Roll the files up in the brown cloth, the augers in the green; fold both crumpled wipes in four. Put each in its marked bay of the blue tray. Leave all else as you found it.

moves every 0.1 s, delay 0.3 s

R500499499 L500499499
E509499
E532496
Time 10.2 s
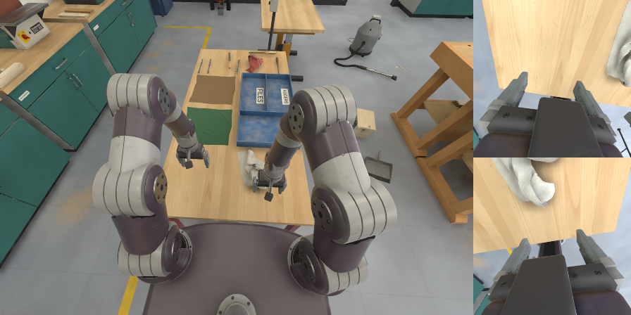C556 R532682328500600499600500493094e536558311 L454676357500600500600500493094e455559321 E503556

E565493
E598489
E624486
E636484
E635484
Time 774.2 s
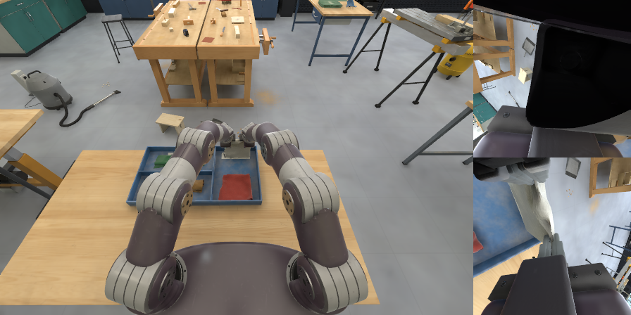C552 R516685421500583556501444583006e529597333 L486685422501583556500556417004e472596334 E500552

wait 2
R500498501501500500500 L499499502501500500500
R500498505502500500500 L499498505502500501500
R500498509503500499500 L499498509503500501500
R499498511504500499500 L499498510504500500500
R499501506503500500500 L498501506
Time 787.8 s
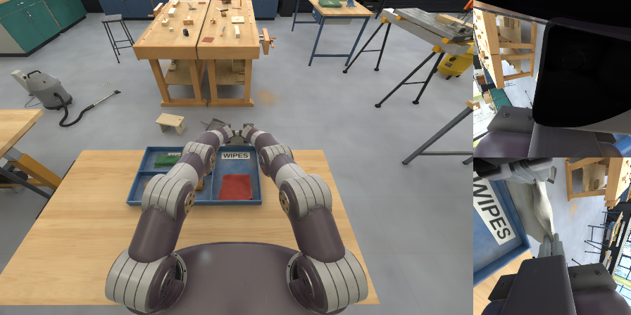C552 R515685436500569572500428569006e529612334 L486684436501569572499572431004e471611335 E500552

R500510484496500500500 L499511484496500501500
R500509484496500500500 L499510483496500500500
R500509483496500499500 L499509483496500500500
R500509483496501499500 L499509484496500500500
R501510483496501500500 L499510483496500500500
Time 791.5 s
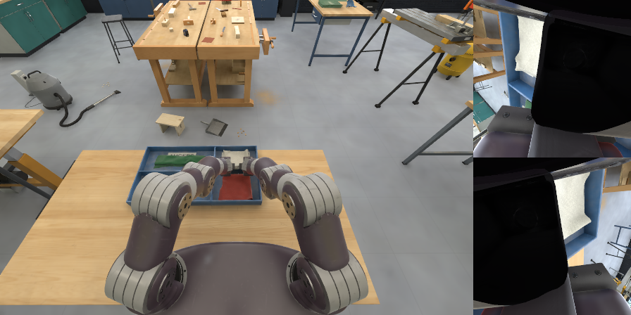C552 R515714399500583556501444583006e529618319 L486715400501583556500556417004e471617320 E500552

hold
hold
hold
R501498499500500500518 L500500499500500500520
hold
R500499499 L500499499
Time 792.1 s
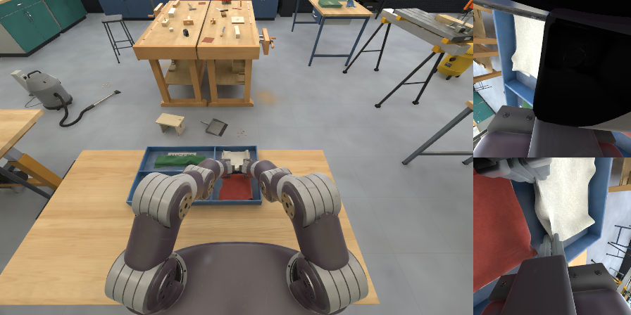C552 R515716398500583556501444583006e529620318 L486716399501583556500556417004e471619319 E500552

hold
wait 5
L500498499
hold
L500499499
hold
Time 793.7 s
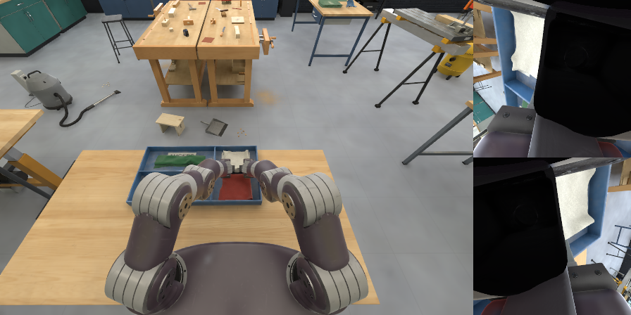C552 R515716398500583556501444583024e529619317 L486716398501583556500556417024e471618319 E500552

R500485489497500500500 L500485489497500500500
R500485490497500500500 L499485489496500501500
R501484491496500500500 L498484490495500501500
R502483491495500499500 L498483491495500500500
R502483491495500499500 L498483492495500500500
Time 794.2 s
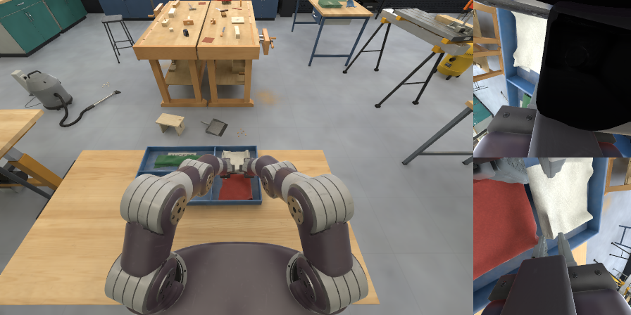C552 R515710393500585553501447585024e529610317 L486710394501585553500553415024e471609318 E500552

R502484491495500500500 L498483492495500500500
R502484492495500500500 L498484491495500500500
R502487493496500500500 L498487492496500500500
R501490495497500500500 L498491494
L499495497499500500500
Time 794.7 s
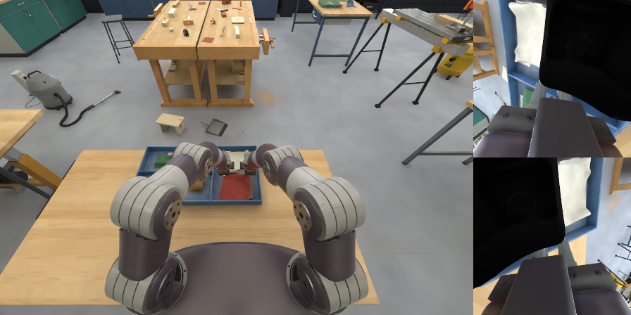C552 R516701388500589545501455589024e529596319 L485700389500589545499545411024e472595321 E500552

R500498498 L500498498499500500500
hold
hold
hold
hold
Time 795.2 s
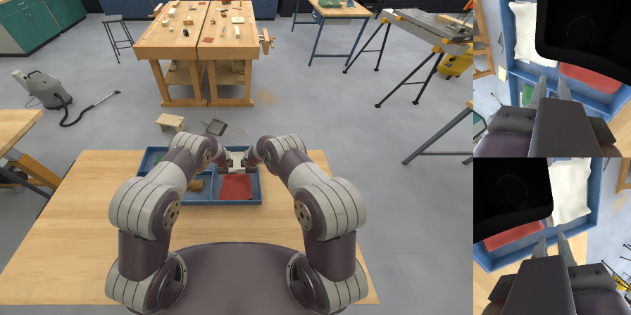C552 R517696386500591541501459591024e528589321 L484696387500591541499541409024e472588322 E500552

hold
R500499500
hold
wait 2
R503498494497500500500 L500498495497498500503
R506495489493500500500 L500497490493496500500
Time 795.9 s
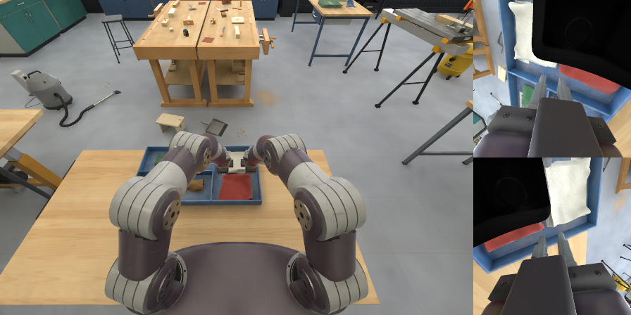C552 R517696386500591541501459591024e528589321 L484696386500591541499541409024e472588322 E500552

R509492484488500500500 L500496485488494499500
R511491479485500500500 L500495481485493499500
R512491476485500500500 L501495479485491498500
R511490477486500500500 L503496479487489498500
R510491479490500500500 L503498482490487498500
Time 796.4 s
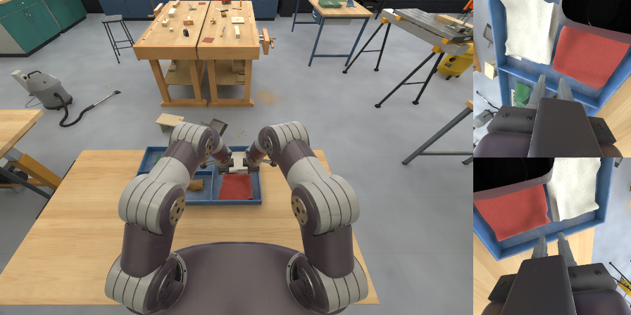C552 R520694381500596529501471596024e529583326 L484695382498596529506529404027e473584326 E500552

R511492482494500500500 L502501486494484498500
R511493483495500500500 L502503488496482498500
R511493483496500500500 L502504489496482498500
R511493483496500499500 L502503489496482498500
R511494483496500499500 L502503488496482498500
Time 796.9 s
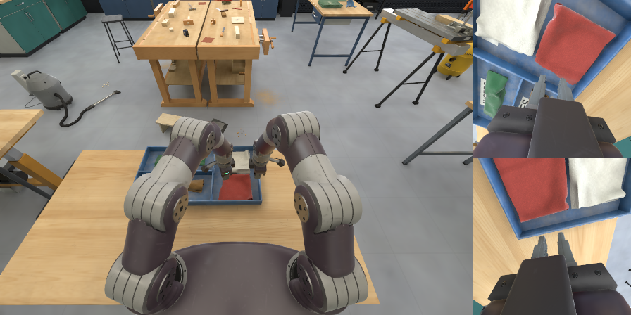C552 R525690371500599511501489599024e533576326 L485695373498599510530511405027e474581328 E500552

R511494484496500500500 L502503488496482498500
R511493484496500500500 L502503488497482498500
R510493484496500500500 L502503489498482499500
R509494484 L503504490498482499500
R510495484 L503506491499483499500
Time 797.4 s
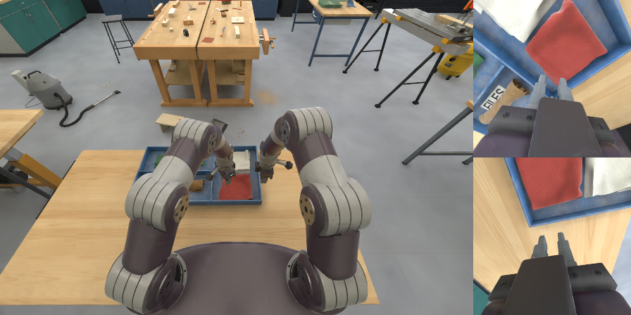C552 R531687363500600504501496600024e536571323 L486697368499600503558503419027e475582328 E500552

R510494485 L503507491500482500500
R509494486 L503507491500482500500
R508495486 L503507492500482500500
R509495486 L502507492500482500500
R509495486 L502507492500482500500
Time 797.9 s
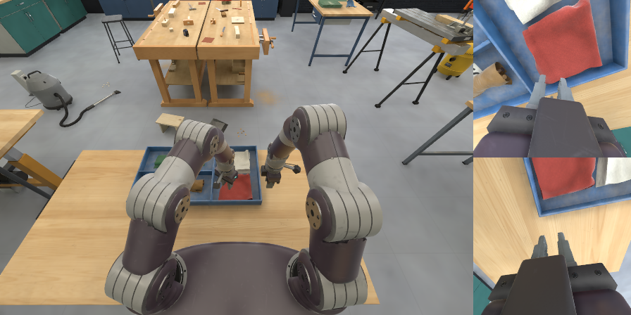C552 R537684354500600501501499600024e540566320 L488701363500600500584501446027e476584328 E500552

R509495485499500499500 L503507492500482500500
R509494485 L503507492500482500500
R510494482 L503511492500483500500
R511495480500500500500 L502514493500485500500
R511495481 L501514495500489499500
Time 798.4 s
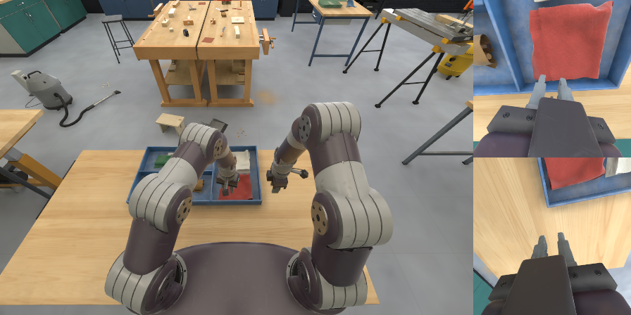C552 R541681346500600500501500600024e543562316 L489705359500600500597501478027e478586327 E500552

R509496484 L501512496500493499500
R505498490 L500507498
hold
hold
hold
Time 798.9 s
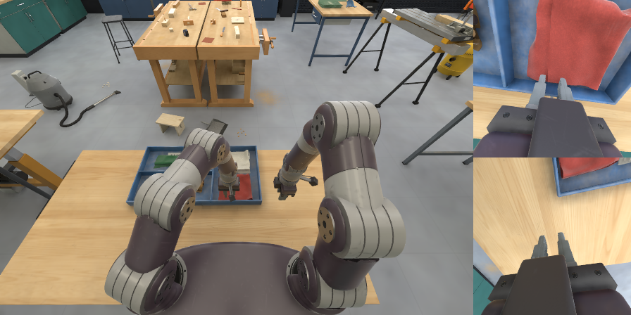C552 R547679338500600500501500600024e546558311 L490712356500600500600500499027e479591328 E500552

hold
L500501498
L500504498501500499500
L499506498501500498500
L499508498500500498500
L499509499500500497500
